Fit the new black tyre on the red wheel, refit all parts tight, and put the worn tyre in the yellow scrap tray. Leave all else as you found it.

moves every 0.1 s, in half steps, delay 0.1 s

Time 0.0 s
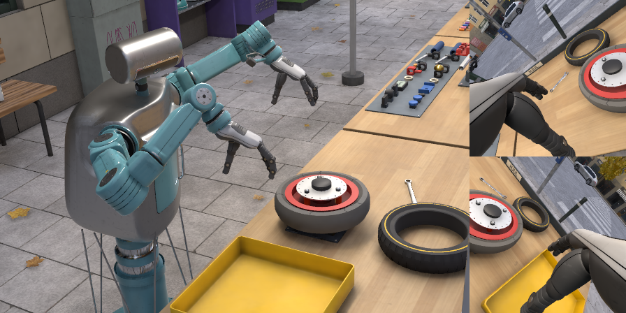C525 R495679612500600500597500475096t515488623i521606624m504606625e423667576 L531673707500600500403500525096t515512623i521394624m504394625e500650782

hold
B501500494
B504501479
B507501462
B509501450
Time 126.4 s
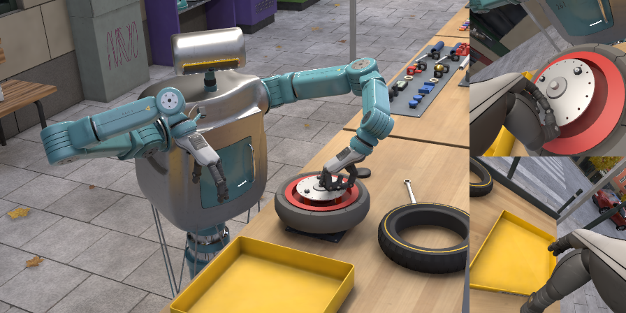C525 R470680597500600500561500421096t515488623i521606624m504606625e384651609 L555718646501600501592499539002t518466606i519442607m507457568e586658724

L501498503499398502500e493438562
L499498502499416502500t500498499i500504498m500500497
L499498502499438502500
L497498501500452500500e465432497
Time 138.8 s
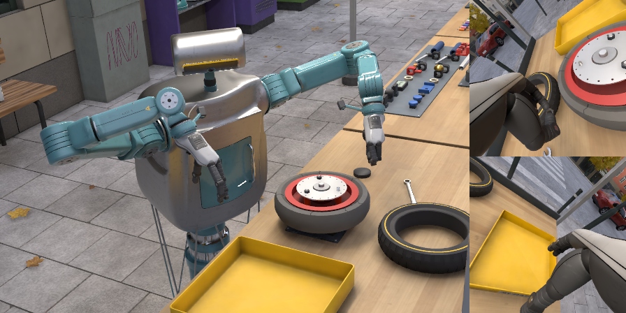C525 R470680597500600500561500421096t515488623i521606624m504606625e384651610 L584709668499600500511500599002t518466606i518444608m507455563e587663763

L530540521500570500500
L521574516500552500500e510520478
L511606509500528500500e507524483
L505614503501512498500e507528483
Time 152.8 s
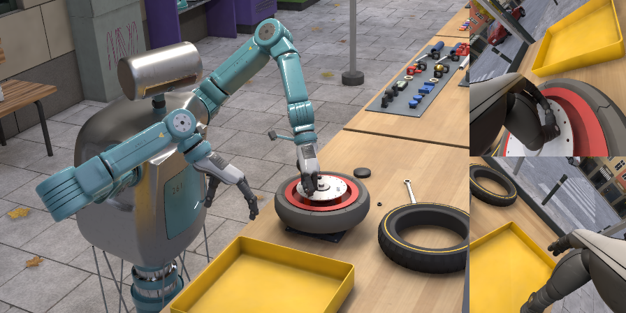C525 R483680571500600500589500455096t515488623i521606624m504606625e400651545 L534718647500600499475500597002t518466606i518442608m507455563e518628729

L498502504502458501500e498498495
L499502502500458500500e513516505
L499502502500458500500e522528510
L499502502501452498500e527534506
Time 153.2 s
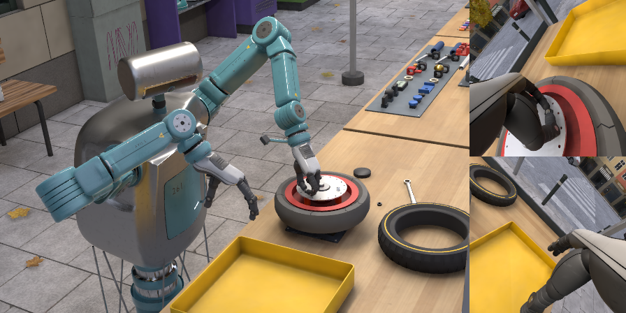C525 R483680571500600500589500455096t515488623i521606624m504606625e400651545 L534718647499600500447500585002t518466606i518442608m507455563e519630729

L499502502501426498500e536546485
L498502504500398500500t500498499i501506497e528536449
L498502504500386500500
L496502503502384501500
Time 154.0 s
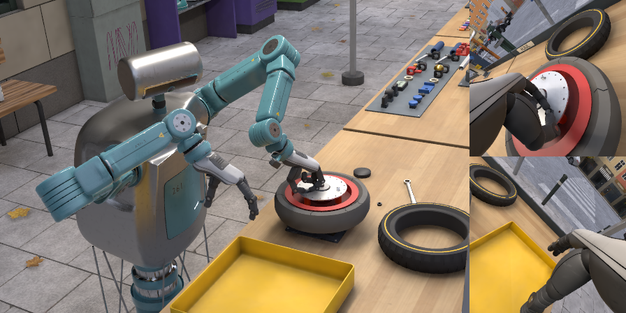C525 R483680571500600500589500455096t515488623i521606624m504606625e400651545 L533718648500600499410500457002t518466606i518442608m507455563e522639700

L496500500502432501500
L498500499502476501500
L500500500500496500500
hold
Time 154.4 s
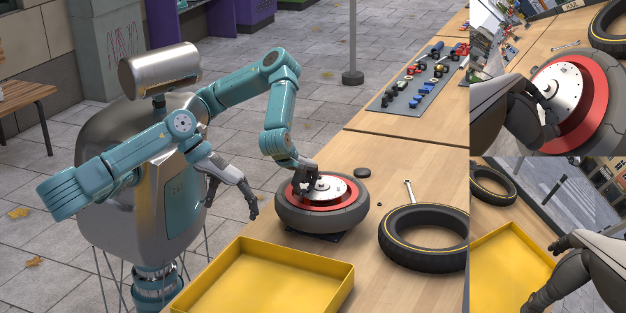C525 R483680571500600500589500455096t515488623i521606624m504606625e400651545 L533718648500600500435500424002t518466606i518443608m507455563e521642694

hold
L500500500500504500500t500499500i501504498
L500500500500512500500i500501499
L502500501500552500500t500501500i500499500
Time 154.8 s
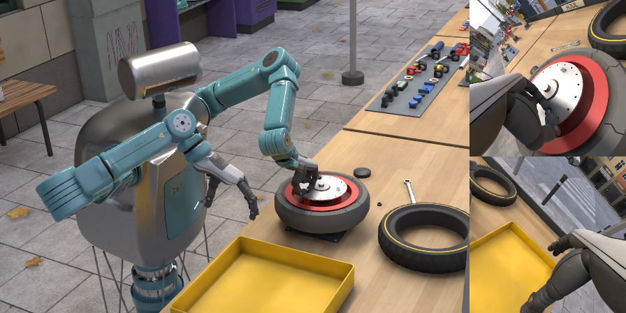C525 R483680571500600500589500455096t515488623i521606624m504606625e400651545 L533718648500600500432500427002t518466606i518442608m507455563e521642695

L502502501499594502500i500499500
L504502502499616502500t500502500i500498500e531502593
L504502502500620500500t500503500i500498500
L503502499500620500500t500504500i500496500
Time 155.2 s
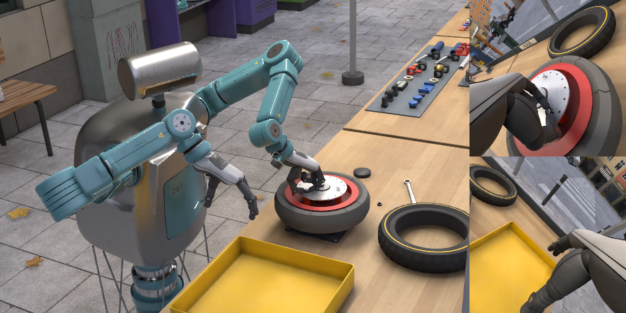C525 R483680571500600500589500455096t515488623i521606624m504606625e400651545 L533718648500600500400500495006t518469606i518440608m507455563e526641712

L501500498500618500500t499504500i499496500e517518614
L501500498500614500500t499501500
L503500499500610500500t500499500e504528596
L504502497499598502500i500499500m500501505
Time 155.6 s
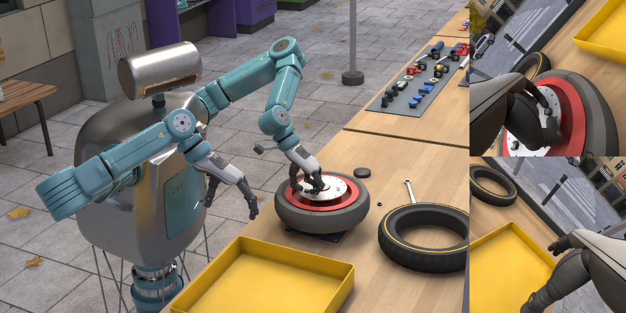C525 R483680571500600500589500455096t515488623i521606624m504606625e400650545 L533718648500600501431500572010t517471606i518436608m507455563e529646734

L504500497499582502500
L502500496499574502500m500501505
L502500496498574499500m500500502
Re502500501 L502500496498574499500m500500501e518566512
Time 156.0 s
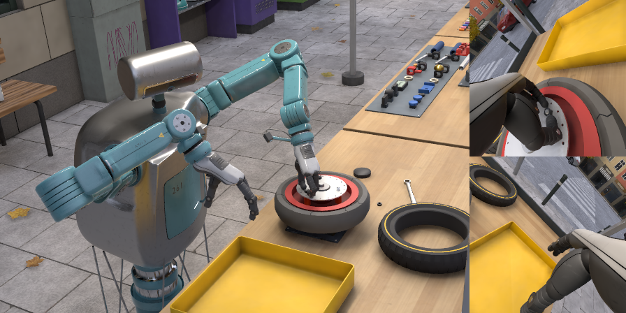C525 R483680571500600500589500455096t515488623i521606624m504606625e400650545 L534718647500600500481500598009t518470606i518436608m507457568e530652741

L501500498500574500500m500500503e524588502
L500502500500582500500m500500504e525600484
L498500499501598498500m500500504e522592455
L498502499501610498500m500500503
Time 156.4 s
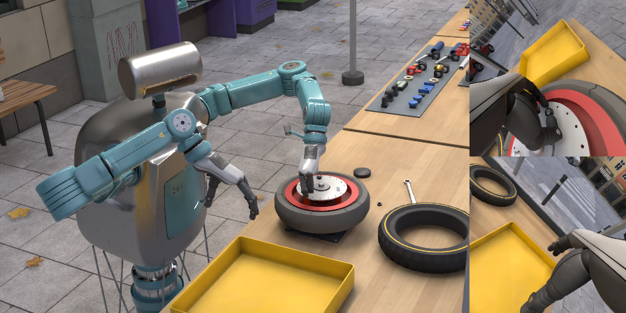C525 R483680571500600500589500455096t515488623i521606624m504606625e400650545 L534718647500600500541500591009t518470606i518435608m507457572e535671737

L497502496500618500500
L496500498500620500500
L499502497498622499500t498501501e497492386
L501504498501622498500t497502501
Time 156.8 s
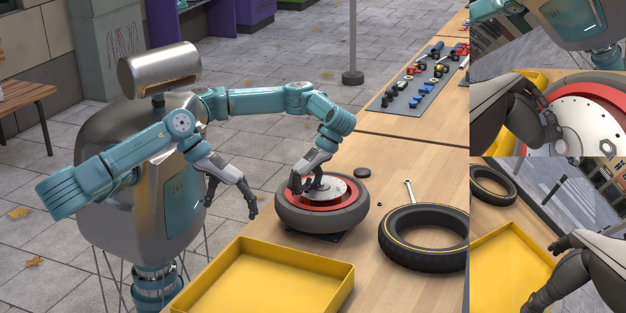C525 R483680571500600500589500455096t515488623i521606624m504606625e400650545 L533718646499600499596501527008t519469606i518435608m507457574e536676716

L498500499501622498500e479478385
L496500500502622496500e469454403
L499500502500620496500i500501500e467438420
L503500504500606496500e470442442
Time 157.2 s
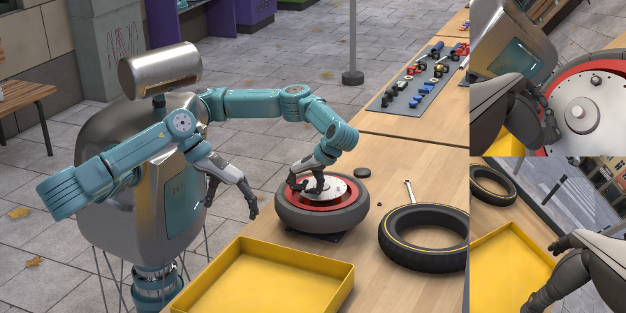C525 R483680571500600500589500455096t515488623i521606624m504606625e400650545 L532718646499600499582500442009t517470606i518436607m507457574e530668695

L503500504501562498500
hold
L500500500
hold
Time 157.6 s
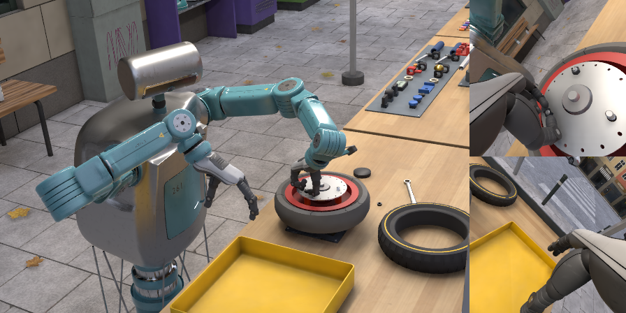C525 R483680571500600500589500455096t515488623i521606624m504606625e400650545 L532718647500600500563500422008t517470606i518436607m507457574e528664692

Lt500496500i500504500m500500501
L500500500500496500500t500495500
L501500498500490500500t500497500i500505500
L500500500500480500500t501502500i501505500
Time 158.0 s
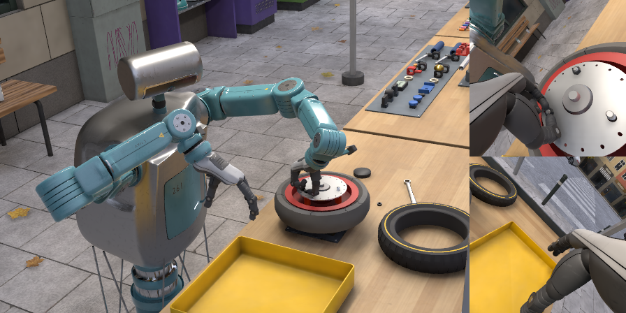C525 R483680571500600500589500455096t515488623i521606624m504606625e400650545 L532718647500600500566500425004t517468607i518440608m507457574e528664692

L500500500500462500500t501502499i500501500e506500517
L503500499500426500500t500498499i500501499m500500499
L504500497500398500500t500495498i500502498m500500497e522500560
L503500499500386500500
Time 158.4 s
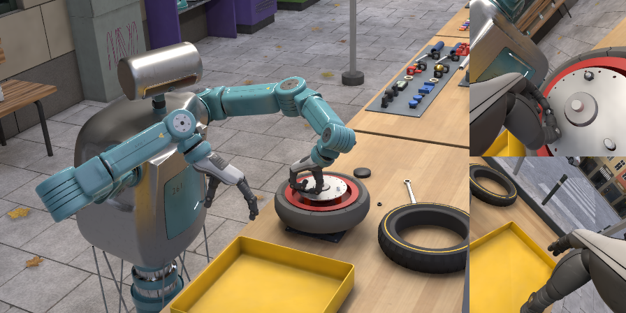C525 R483680571500600500589500455096t515488623i521606624m504606625e400651545 L533718646500600500594500465003t517467606i518442607m507457573e531665699

L503500499500382500500t501496499i501504499m500500497e522492601
L504500500499382502500m500500497e514484611
L504500502497384501500m500500497
L504500502498384499500m500500497e496472607
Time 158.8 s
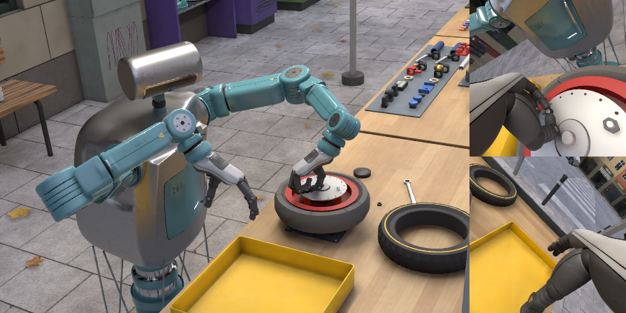C525 R483680571500600500589500455096t515488623i521606624m504606625e400650545 L533718646500600500588500548002t517466606i519442608m507457569e535662721

L503500504500384500500t500496498i500504498m500500497
L503500504498390499500m500500497e474440572
L501500503497398501500
L501498503497422501500t501497499m500500497
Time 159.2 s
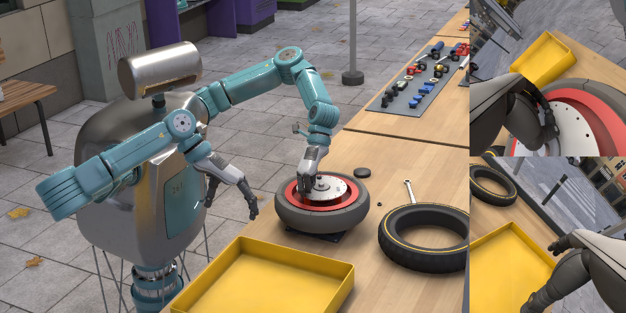C525 R483680571500600500589500455096t515488623i521606624m504606625e400650545 L534718647500600501526499597001t517466606i518442608m507457566e530650736

L499498502497446501500e468432496
L500500500500460500500
L499500502501462498500m500499499
L499500502501462498500
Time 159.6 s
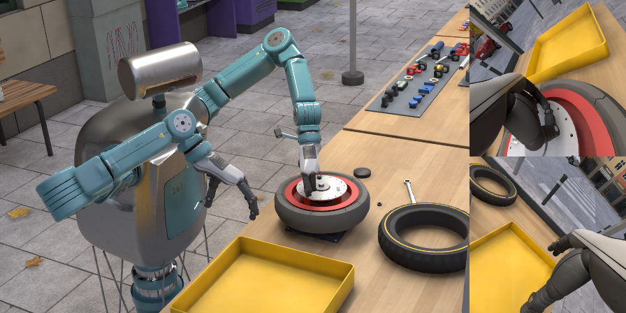C525 R483680571500600500589500455096t515488623i521606624m504606625e400651545 L534718647500600500491500600001t517466606i518442608m507456563e523635733

L499500502500462500500e464446466
L499500502500460500500e480474482
L499500502499458502500e490486490
L499500502502458501500e501500498
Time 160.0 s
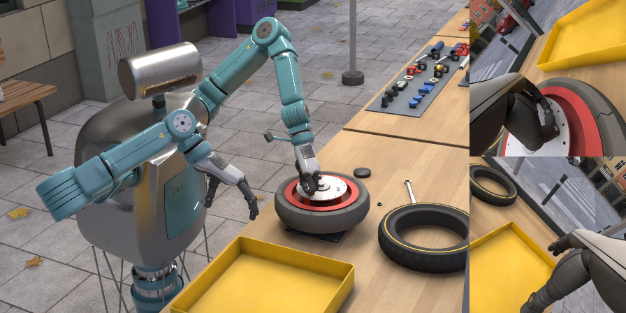C525 R484680571500600500589500455096t515488623i521606624m504606625e400650545 L534718647500600500463500593002t517466606i518442608m507456563e517627728

L499500502500458500500e514518508
L499500502500458500500e521526512
L499500502500448500500e526534503
L499500502500420500500e536548481
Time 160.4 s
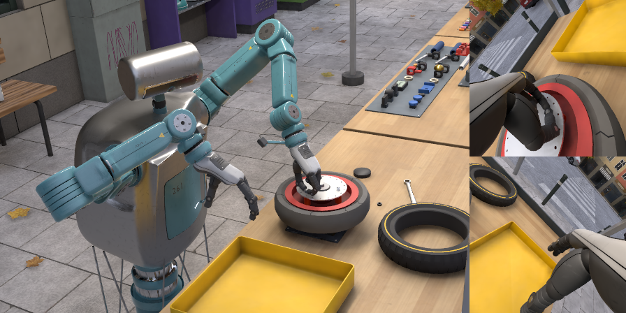C525 R483680571500600500589500455096t515488623i521606624m504606625e400651545 L534718647500600500435500576002t517466606i518442608m507456563e521632729

L498500504500396500500e525532443
L498500504500384500500
L497500501501382498500
L497500501501382498500
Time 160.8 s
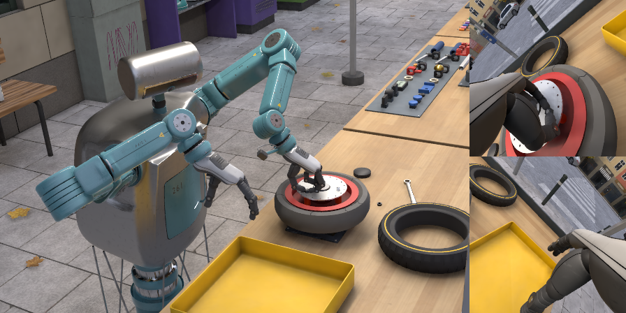C525 R483680571500600500589500455096t515488623i521606624m504606625e400650545 L533718648500600500400500506002t518466606i518442608m507456563e523635713

L497498501500382500500e503540412
L497500501500382500500
L497500501502396501500
L496500498502440501500
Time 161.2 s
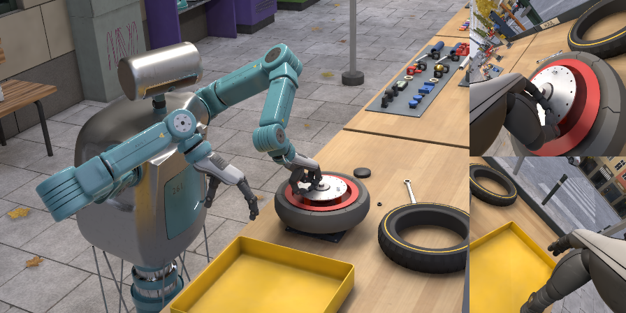C525 R483681571500600500589500455096t515488623i521606624m504606625e400651545 L533718648500600500428500430002t517466606i518442608m507456563e522643696

L498500499e493498487
Le496496495
hold
L500500500500500500500
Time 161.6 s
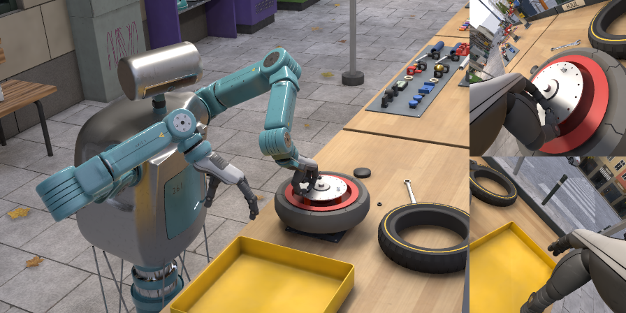C525 R483681571500600500589500455096t515488623i521606624m504606625e400651545 L533718648500600500434500424002t518466606i518442608m507456563e522643695

Lt501498499i501503498
L500500500500502500500t500499500i500501500
L500500500500518500500t500501500i500499500
L502500501500562500500t500502500i500498500
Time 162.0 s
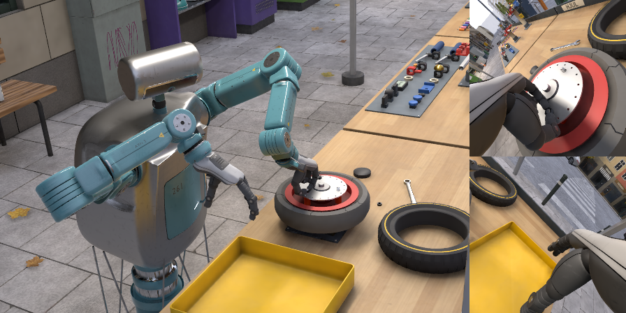C525 R483680571500600500589500455096t515488623i521606624m504606625e400651545 L533718648500600500431500428003t518466606i518441608m507456563e522643695

L504500502500602500500t500503500i500498500e512478566
L504500502498618499500t500503501i500498500
L502500501500618500500t499504500i499497500e520494600
L503500499500618500500t500503500
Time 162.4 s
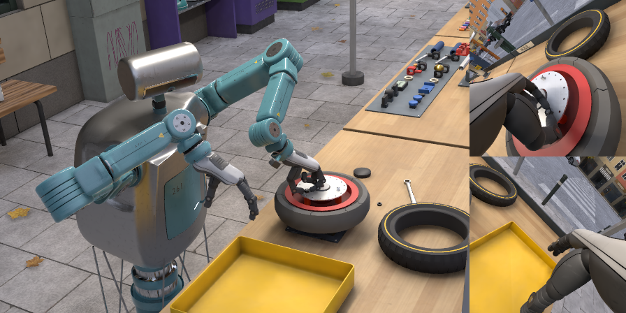C525 R483680571500600500589500455096t515488623i521606624m504606625e400651545 L533718648500600500400500500008t518470607i518439608m507456563e525640712

L503500499500618500500t500500499i500497500m500501505e515516613
L503500499499614502500t500499500m500500506
L501500498499608502500i500499500m500500506e504526591
L504500497500594500500m500500506e498516561
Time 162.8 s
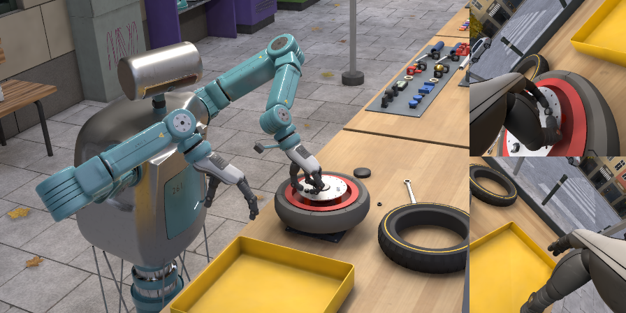C525 R483680571500600500589500455096t515488623i521606624m504606625e400650545 L533718648500600501433499574010t517471606i518436608m507456569e528644734

L504500497500578500500
L502500496497572501500m500500503
L502500496497570501500m499500502e517554523
L502498496498572499500e527582517
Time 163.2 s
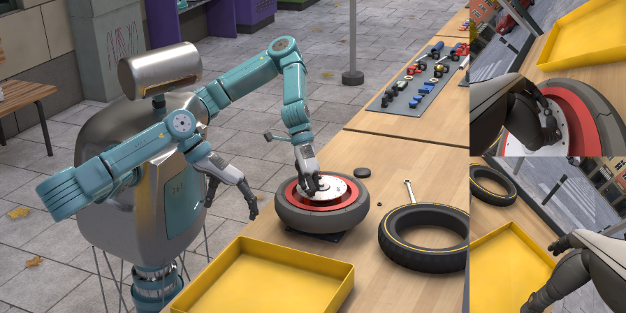C525 R483680571500600500589500455096t515488623i521606624m504606625e400650545 L534718647500600500482500598009t517471606i518436608m506457573e529650741

L501500498501574498500m500500501e527592506
L500502500501580498500e526596482
L500502500501596498500e524592456
L498502499500610500500
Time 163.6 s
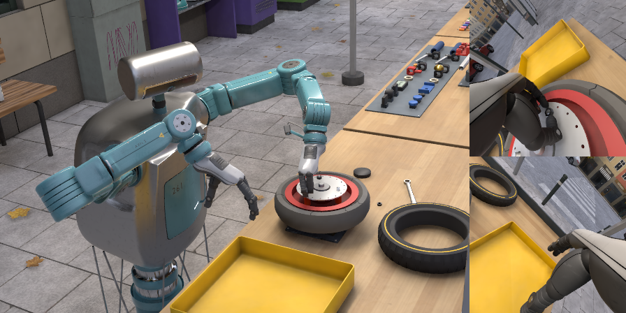C525 R483680571500600500589500455096t515488623i521606624m504606625e400651545 L534718647500600500541499591009t517471606i518436608m506457574e535670737

L497500496500618500500
L496500495500620500500
L499502497501620498500e497494382
L500504500501622498500
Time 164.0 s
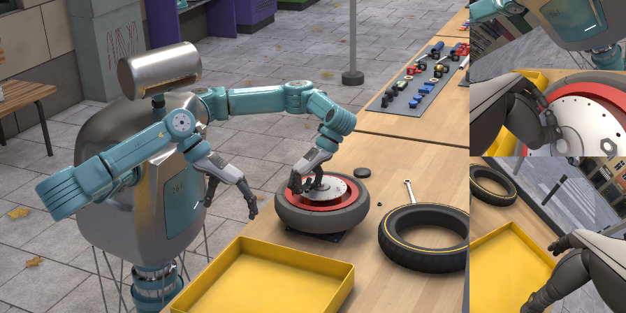C525 R484681571500600500589500455096t515488623i521606624m504606625e400651545 L533718646499600499599501517009t518470606i518436608m506457574e536675716

L497498501499622497500e480478388
L496500500501622498500e470460401
L497500501502620496500e466442417
L502498501502606496500e467440440
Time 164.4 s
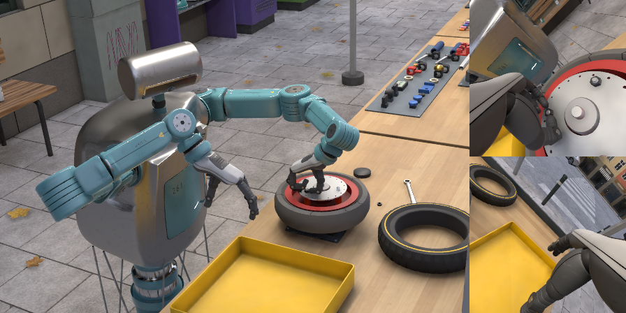C525 R483680571500600500589500455096t515488623i521606624m504606625e400650545 L532718647498600499582501443009t517470606i518436608m506457574e530668695

L504498502502562496500
hold
hold
L500500500
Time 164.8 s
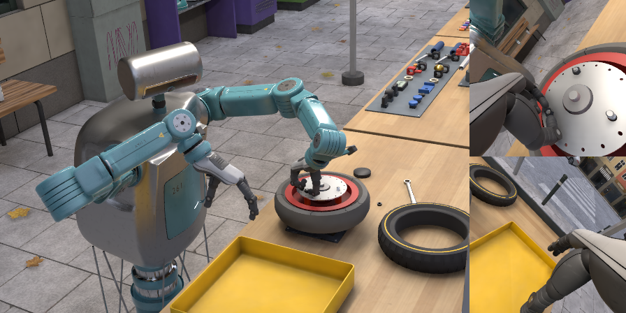C525 R484680571500600500589500455096t515488623i521606624m504606625e400650545 L532718647499600500563501423009t517470606i518436608m506457574e528664691

Lt500496500i500504500
L500500500498496499500t500495500i500505500
L500500500498490499500i500505500
L500500500500480500500t500502500i501505500
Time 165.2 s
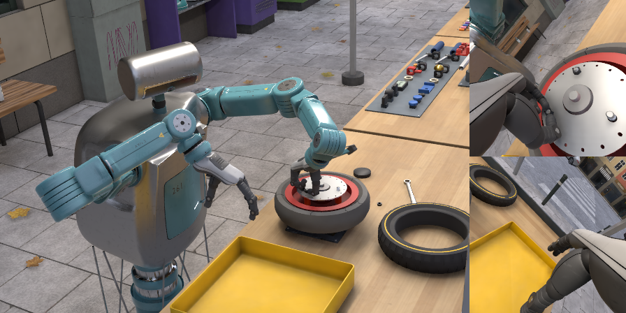C525 R483680571500600500589500455096t515488623i521606624m504606625e400650545 L532718647500600500566500425004t517468607i518440608m507457574e528664692

L500500500500462500500i500503500e507500513
L503500499500428500500t501499499i501502499
L504500497500398500500t501495498i501503498m500500497e522500560
L504502497499384502500i501503497
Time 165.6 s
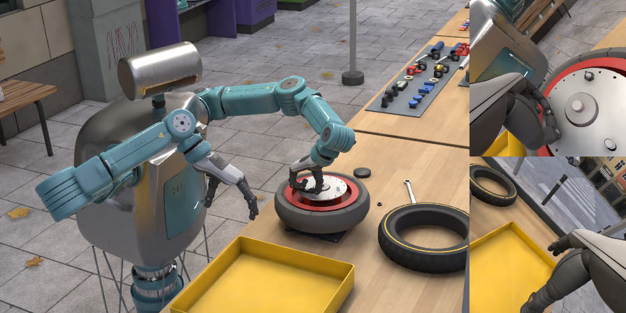C525 R483681571500600500589500455096t515488623i521606624m504606625e400651545 L533718646500600500594500465003t518468606i519442608m507457573e531664699

L503500499500382500500t500496499i500504498m500500497e522492601
L504498500500384500500m500500497e512482610
L504498500497384501500m500500497
L504498502497382501500m500500497e496470607
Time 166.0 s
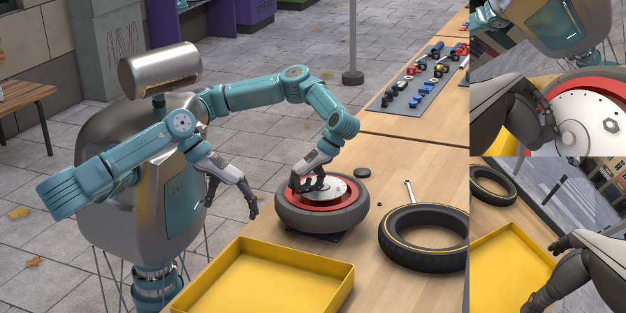C525 R483680571500600500589500455096t515488623i521606624m504606625e400650545 L533718646501600501588499548002t517466606i518443608m507456569e535662721

L504498502497384501500i501504498m500500497
L504500502498388499500m500500497e473440574
L501498503498396499500
L501498503497422501500m500500497e464422515
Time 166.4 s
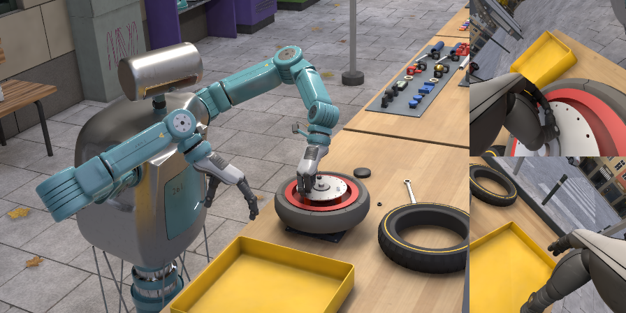C525 R483680571500600500589500455096t515488623i521606624m504606625e400651545 L534718647501600501525499597002t517466606i519442608m507456566e530649736

L501498503497448501500
L499500502500462500500
L500500500500464500500t501499499i500503499m500499499
L499498502500464500500m500499501
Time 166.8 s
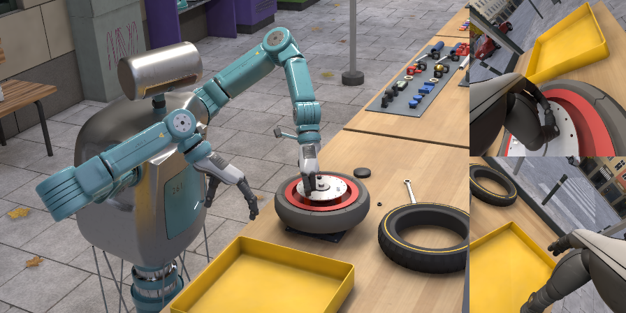C525 R483680571500600500589500455096t515488623i521606624m504606625e400650545 L534718647500600500491500600002t517466606i519442608m507456563e523635733

L501498503500464500500m500500502e464446466
L501500503500462500500m500500503e478470478
L499502502500460500500m500500503e486482488
L499502502502458501500e498498495
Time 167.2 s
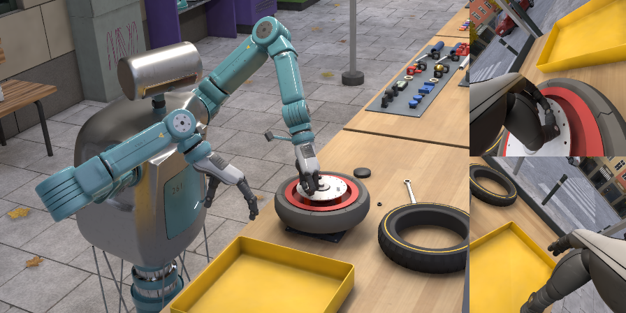C525 R483681571500600500589500455096t515488623i521606624m504606625e400650545 L534718647500600500465500594002t518466606i518442608m507456566e517627728

L499500502500458500500e511514506
L501500503500458500500i501504498e519524511
L501500503500452500500t500499499i501505497m500500499e525532505
L499500502500426500500t500498499m500500498e535546487
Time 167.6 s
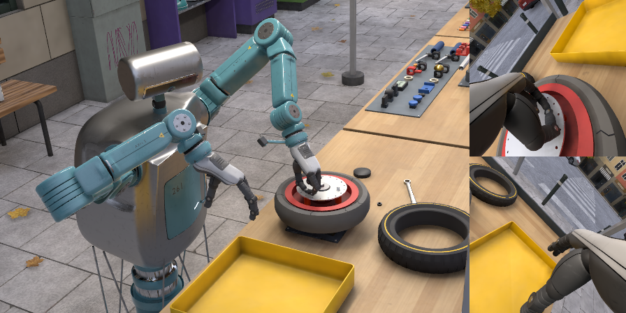C525 R483680571500600500589500455096t515488623i521606624m504606625e400650545 L534718647500600500437500578002t518466606i518442608m507456567e520631729

L499500502500398500500m500500497e529536452
L498500504500386500500
L496498503500382500500m500499498e485488396
L497498501500382500500
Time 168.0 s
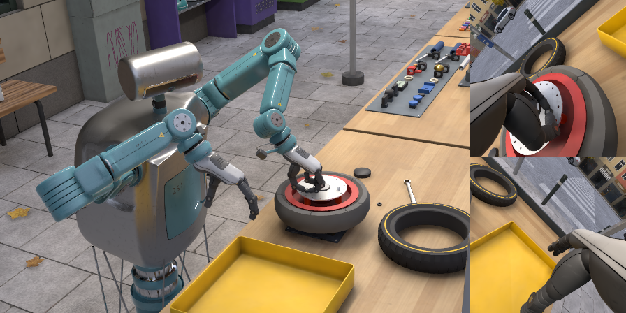C525 R483680571500600500589500455096t515488623i521606624m504606625e400650545 L533718648499600500400499510002t518466606i518442608m507455564e522635713

L497500501499382497500e503536412
L497500501501384498500e513556427
L497500501502392501500e499538436
L496498500500432500500
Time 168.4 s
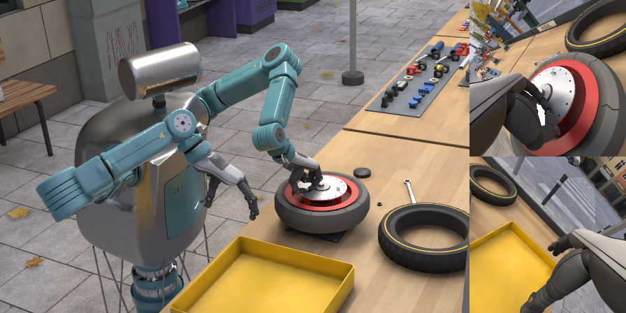C525 R484680571500600500589500455096t515488623i521606624m504606625e400650545 L533718648499600500427499432002t518466606i518442608m507455563e522642697

L497498501501474498500
hold
hold
L500500500500504500500i501504498
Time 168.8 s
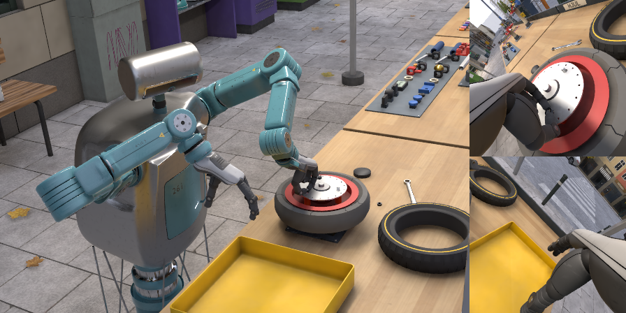C525 R484680571500600500589500455096t515488623i521606624m504606625e400651545 L533718648500600500435500424002t518466606i518442608m507455563e521643694

L500500500500514500500t500499500i500501500
L502500501498554499500t500501500i500499500e503482531
L504500502498596499500t500502500i500499500
L504500502500618500500t500502500i500498500
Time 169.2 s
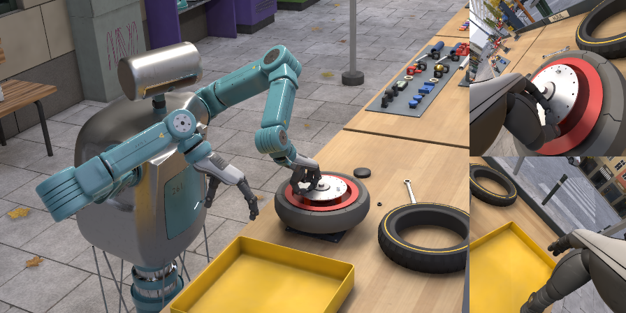C525 R483680571500600500589500455096t515488623i521606624m504606625e400650545 L533718648500600500412500452004t518467606i518441608m507455563e522640701

L502500501500620500500t500503500i500498499e519492597
L503500499500620500500t499504500i499496499
L503500499500620500500e517516614
L503500499499616502500t500501500m500501504
